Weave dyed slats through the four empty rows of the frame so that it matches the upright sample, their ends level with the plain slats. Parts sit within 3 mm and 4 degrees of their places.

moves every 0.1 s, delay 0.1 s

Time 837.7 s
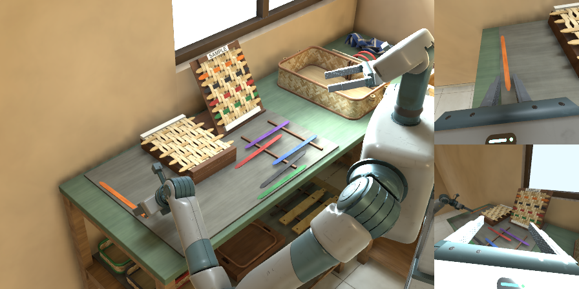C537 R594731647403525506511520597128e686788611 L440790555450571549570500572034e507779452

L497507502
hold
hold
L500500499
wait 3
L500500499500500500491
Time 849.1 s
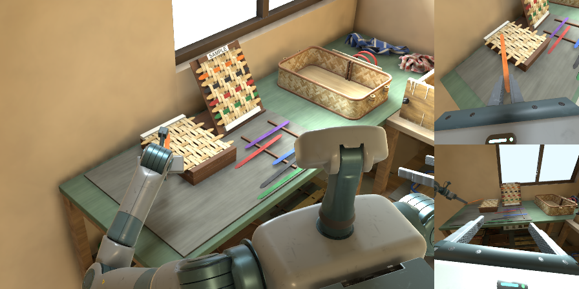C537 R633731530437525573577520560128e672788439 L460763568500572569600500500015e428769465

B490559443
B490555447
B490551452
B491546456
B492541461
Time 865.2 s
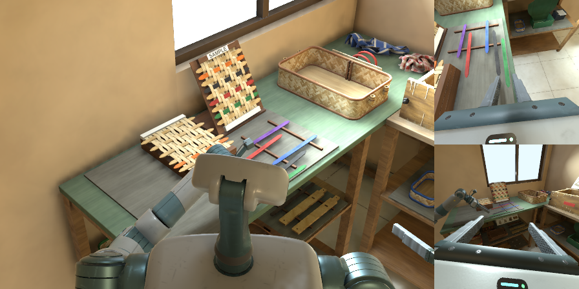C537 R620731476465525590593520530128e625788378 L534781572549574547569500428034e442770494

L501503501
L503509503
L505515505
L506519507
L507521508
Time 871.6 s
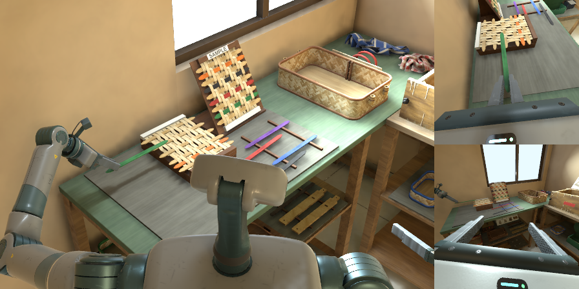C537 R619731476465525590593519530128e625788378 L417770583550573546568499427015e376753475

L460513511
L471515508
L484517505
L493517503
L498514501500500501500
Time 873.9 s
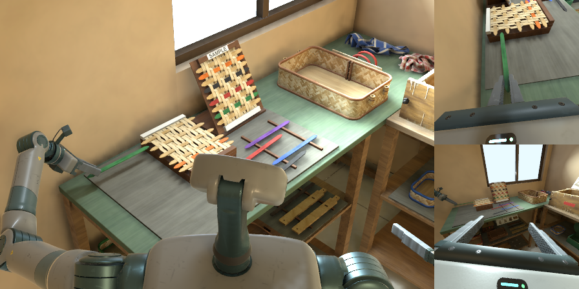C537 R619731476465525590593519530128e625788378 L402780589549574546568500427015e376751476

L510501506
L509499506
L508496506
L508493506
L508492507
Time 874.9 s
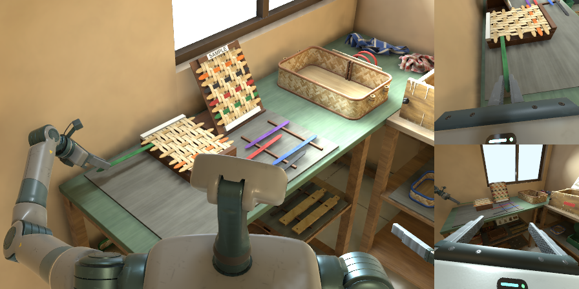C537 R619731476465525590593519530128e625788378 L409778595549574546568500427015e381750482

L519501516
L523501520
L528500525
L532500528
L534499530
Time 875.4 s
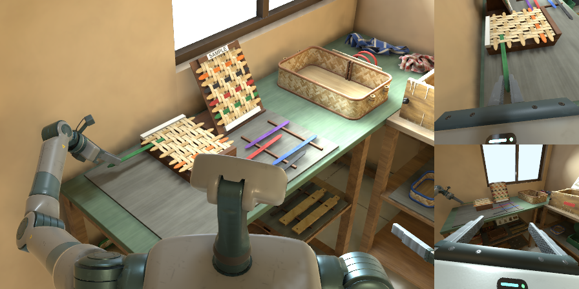C537 R619731476465525590593519530128e625788378 L417779603550574546568500427015e387749488

L534499531
L535499531
L535498531
L531498528
L527498524
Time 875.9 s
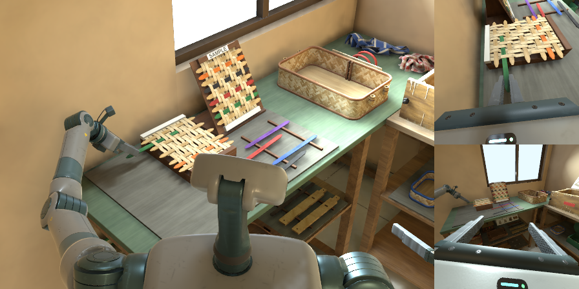C537 R619731476465525590593520530128e625788378 L431779616550574546568500427015e401742499

L521498518
L515498513
L509498507
hold
hold
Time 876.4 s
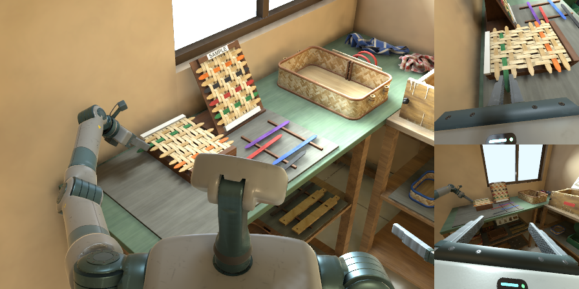C537 R619731476465525590593520530128e625788378 L438779622549574546568500427015e410736506

hold
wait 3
L500498499500500500510
L500498499500500500508
hold
hold
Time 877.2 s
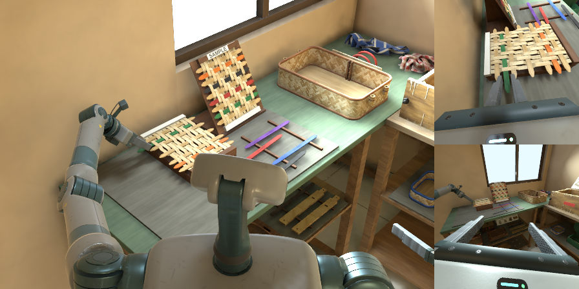C537 R619731476465525590593520530128e625788378 L439779623549574546568500427023e411735507

L497501496
L492503492
L485507486e488517489
L479510480
L477511478
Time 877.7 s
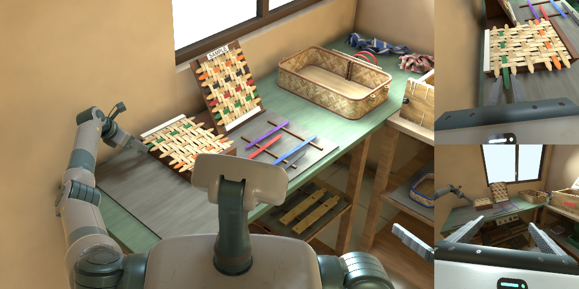C537 R620731476465525590593520530128e625788378 L436781620549574546568500427023e409738505

L478511479
L484508484
hold
hold
hold
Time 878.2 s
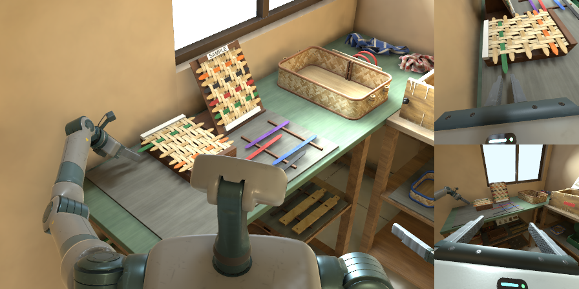C537 R619731476465525590593520530128e625788378 L429784614549574546568500427023e402745499

L499499499500500500477
L499499499
hold
hold
L501499500
L504499502
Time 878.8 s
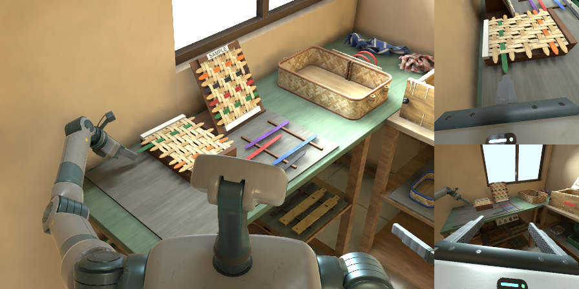C537 R619731476465525590593520530128e625788378 L429784614549574546568500427000e401745499

L507499505
L511499509
L514498512
L516498513
L514498512
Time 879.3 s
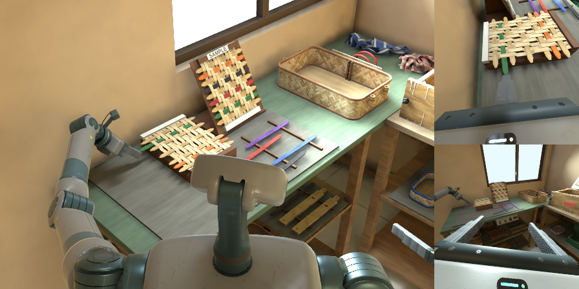C537 R619731476465525590593520530128e625788378 L433784617549574546568500427000e405743501

L512498510
L509499507
L506499505
hold
hold
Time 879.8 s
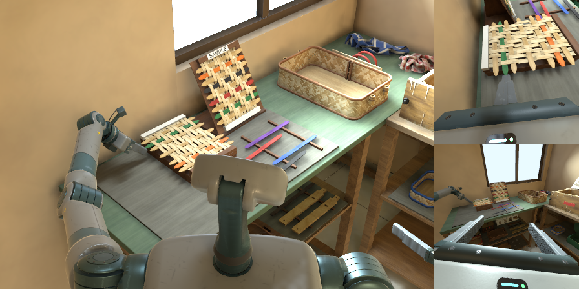C537 R619731476465525590593520530128e625788378 L437784621549574546568500427000e410739505

L500499499
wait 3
L498497496
L496495494500500500510
L493492489500500500508
L494487484500500499512
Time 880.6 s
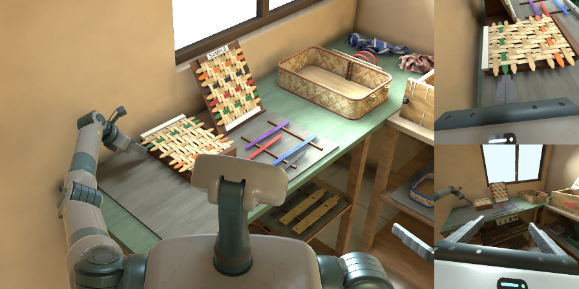C537 R619731476465525590593520530128e625788378 L436784621549574546568500427007e410739505

L504481481
L517475478501499499506
L535471478
L548468478501499499507e501517492
L557466478
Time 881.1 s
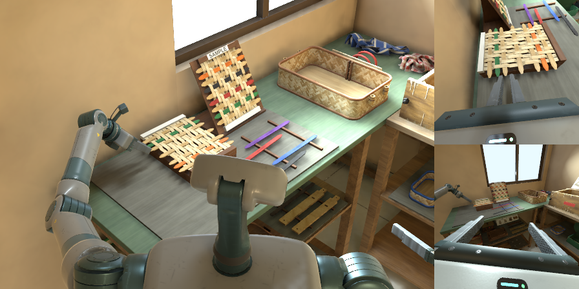C537 R619731476465525590593520530128e625788378 L442776613549573547569501428026e403745499

L562466478501500498506
L562466479
L562467479501500498503
L563468479e523503508
L563471478501499499500e526503509
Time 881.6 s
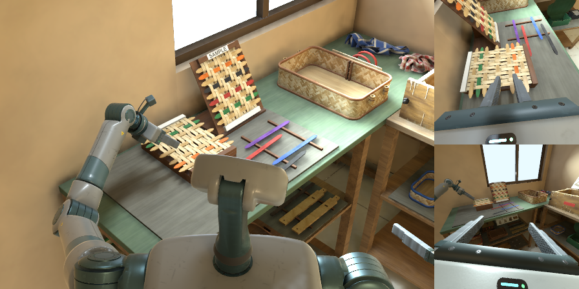C537 R619731476465525590593520530128e625788378 L466763605550572549570500428034e407749499

L564479478e529506508
L564490478501499499500
L564504479
L563515479501499498500
L564522479
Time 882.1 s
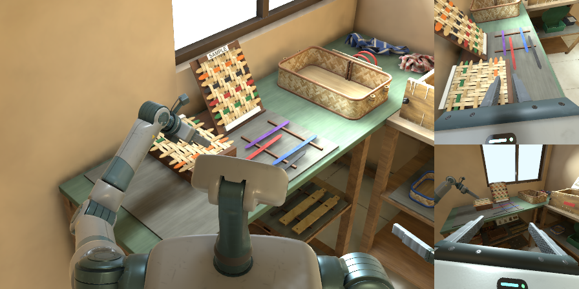C537 R620731476465525590593520530128e625788378 L492758597549571550571501429034e418752502

L564525478e537525494
L564526478501500499500
L564527478501499498500
L563527479
L560527481
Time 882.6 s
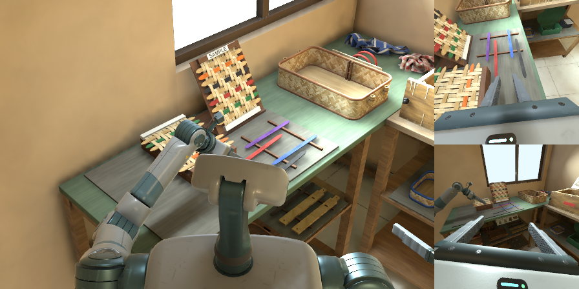C537 R620731476465525590593520530128e625788378 L518768589550570551572500430034e432761500

L551526485501500499500
L541524490
L527519495
L516514499
hold
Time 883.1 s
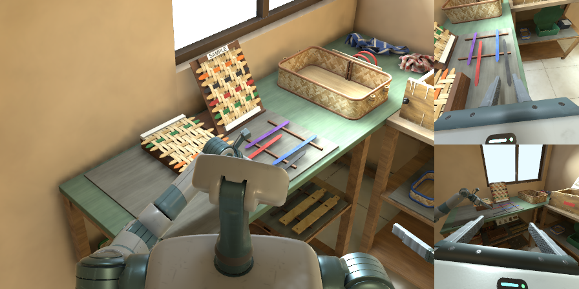C537 R620731476465525590593520530128e626788378 L536778585551569552572500430034e444767497

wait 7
L498499499
hold
hold
L500501500
L501504501
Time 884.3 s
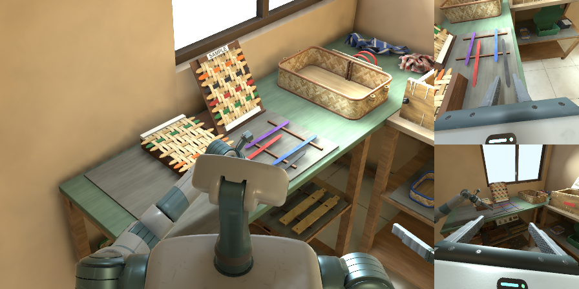C537 R620731476465525590593520530128e626788378 L537780585551569552572500430034e446768497

L504509503
L506515505
L508519507
L508522508501499500500
L508521508
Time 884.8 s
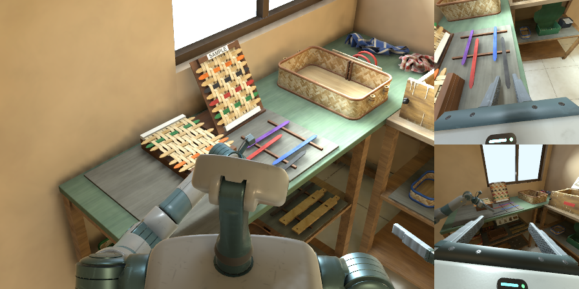C537 R620731476465525590593520530128e626788378 L539785587551569552572500430034e447768496

L506519507
L505514506
L503510504500500500500
L502506502
L501503501
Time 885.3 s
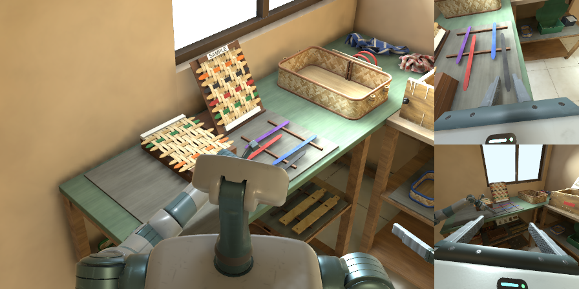C537 R620731476465525590593520530128e626788378 L541792590550569553572500431034e451769495

L501501500
hold
hold
hold
L499499499500500500466
Le504501498
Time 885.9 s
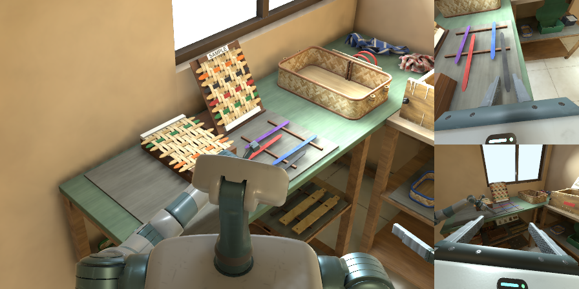C537 R620731476465525590593520530128e626788378 L542793590550569553572500431034e451769495

hold
hold
hold
L497496498
L495493496
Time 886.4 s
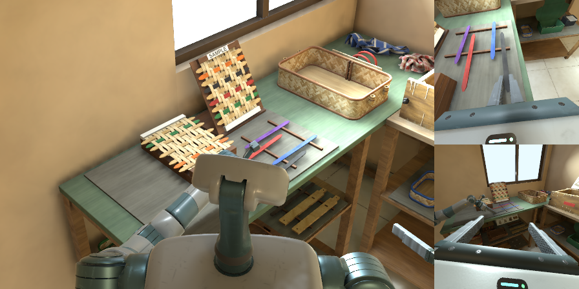C537 R620731476465525590593520530128e625788378 L542793590550569552572500431015e452769495

L490486493
L484480491
L473475489
L462471488
L450470488
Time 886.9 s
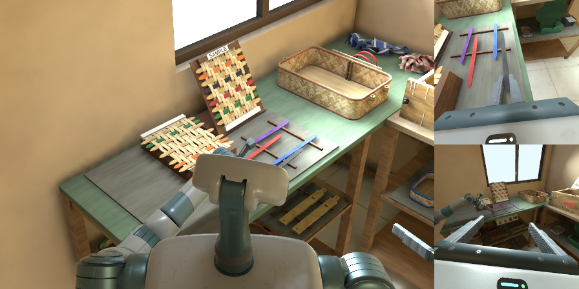C537 R620731476465525590593520530128e625788378 L538788588550569553572500431015e448769495

L443470488499501501500
L438470488
L436470488e453493497
L435470488499501501500e453492496
L435470488
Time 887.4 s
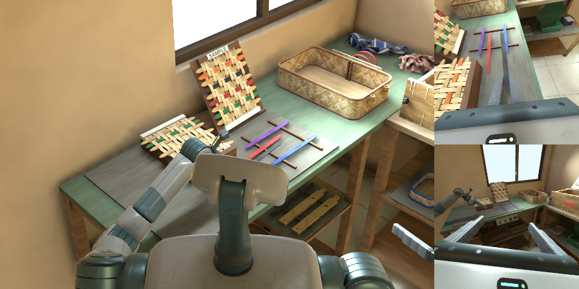C537 R620731476465525590593520531128e625788378 L516776584550569552572501431015e430768494

L435470489499501501500
L435470489
L435472489499501501500
L435476488
L435484489498501500500e456490484
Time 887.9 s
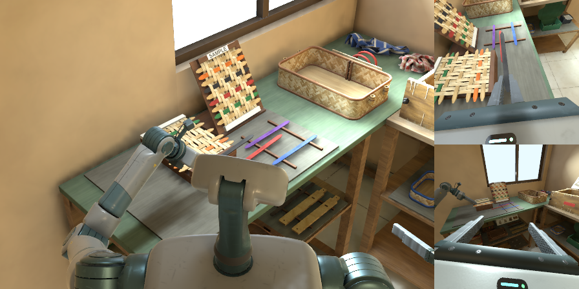C537 R620731476465525590593520530128e625788378 L491765580549570551571501430015e410764492

L435492489e458494480
L436501489499502501500e459497476
L436506489
L437510488499501501500
L437512488499501501500
